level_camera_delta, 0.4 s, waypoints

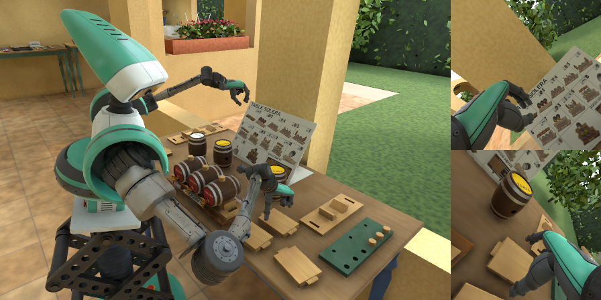R 199 650 836, 10 99 -9, 75 -1 66, 96, tips 15 -12 123, 24 105 124, 6 106 125, -10 40 66, -21 39 60. L 87 395 1313, 35 90 27, -83 43 -36, 16, tips 15 -31 124, 24 -62 125, 6 -62 125, -10 -40 66, -21 -39 60. Base. Camera 712, 1 44 90, 100 -2 0

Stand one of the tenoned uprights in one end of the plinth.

R507545500501501499500t500500501i500500500m500500500r500500500l500500500 L500501500500500500499t500500500i499500500m500500500r500500500l500500500
